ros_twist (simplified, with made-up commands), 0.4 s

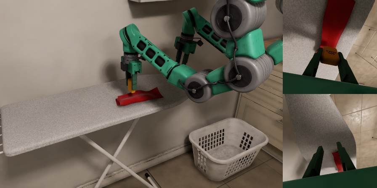R 381 -33 1004, 12 7 -99, -96 27 -10, 40. L 439 252 959, 0 1 -100, -97 24 0, 43. Base. Camera -310 908 1453, 64 -61 -47, -69 -72 0

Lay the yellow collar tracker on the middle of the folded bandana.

right_twist: {linear: {x: 0.000, y: 0.000, z: 0.000}, angular: {x: 0.00, y: 0.00, z: 0.00}}
right_gripper: {position: 0.040}
left_twist: {linear: {x: -0.015, y: -0.087, z: -0.019}, angular: {x: -0.01, y: -0.01, z: -0.02}}
left_gripper: {position: 0.033}
cmd_vel: {linear: {x: 0.000, y: 0.000}, angular: {z: 0.000}}
